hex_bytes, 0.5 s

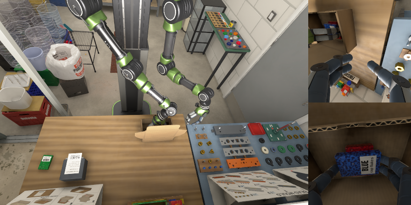R 145 1015 443, 3 98 -21, 99 -1 11, 80, tips 0 -50 145, 12 48 146, -12 47 147. L 368 905 461, -46 80 -38, 88 47 -7, 30, tips 0 25 146, 12 -23 147, -12 -23 147. Base. Camera 1853, 10 82 56, 99 -12 0

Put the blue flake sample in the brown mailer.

80080080080080080049F8007487FD8008BE8008008B1801800800800800800800C25800800800800800800800800800800800800
